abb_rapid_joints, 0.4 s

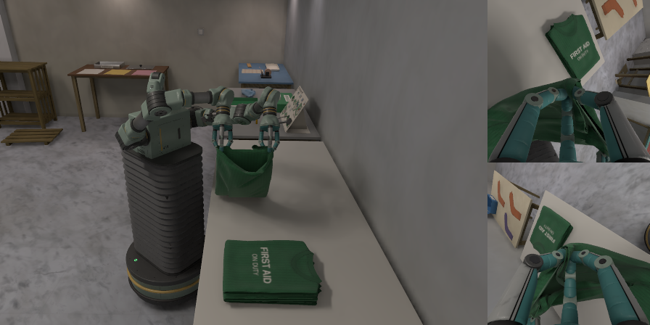R joints 132 5 -109 78 145 -129 -22, 558 -90 372, 40 -47 -79, -51 60 -62, 2, tips 0 -9 146, 5 7 145, -6 7 145. L joints 103 7 -49 39 111 -109 -163, 712 41 373, 39 -47 -79, 51 -60 62, 2, tips 0 9 146, 5 -8 145, -6 -7 145. Torso joints 288. Base. Camera 1497 -1073 983, -57 69 -44, 76 65 2
T_ROB_R: MoveAbsJ [132.1,5.3,-108.9,78.2,144.9,-129.1,-22.4], vmax, fine, tool0;
T_ROB_R: g_MoveTo 2.4;
T_ROB_R: Set_thumb [0.0,-9.4,146.4];
T_ROB_R: Set_index [5.3,7.4,144.7];
T_ROB_R: Set_middle [-5.8,6.9,144.7];
T_ROB_L: MoveAbsJ [102.6,6.9,-49.0,39.1,110.9,-108.9,-162.9], vmax, fine, tool0;
T_ROB_L: g_MoveTo 2.4;
T_ROB_L: Set_thumb [0.0,9.1,146.0];
T_ROB_L: Set_index [5.5,-7.7,144.8];
T_ROB_L: Set_middle [-5.6,-7.0,144.6];
Set_torso [288.3];
Set_base [0.0,0.0,0.0];

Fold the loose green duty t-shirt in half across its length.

T_ROB_R: MoveAbsJ [132.6,5.0,-109.0,77.3,145.5,-129.5,-22.9], vmax, fine, tool0;
T_ROB_R: g_MoveTo 0.0;
T_ROB_R: Set_thumb [0.0,5.2,138.1];
T_ROB_R: Set_index [0.3,0.1,141.1];
T_ROB_R: Set_middle [-1.2,0.2,140.8];
T_ROB_L: MoveAbsJ [103.5,6.3,-49.0,37.2,111.1,-109.1,-163.6], vmax, fine, tool0;
T_ROB_L: g_MoveTo 0.0;
T_ROB_L: Set_thumb [0.0,-5.8,137.2];
T_ROB_L: Set_index [0.4,-0.6,141.3];
T_ROB_L: Set_middle [-0.4,-0.7,141.1];
Set_torso [330.2];
Set_base [-0.1,-0.1,0.0];
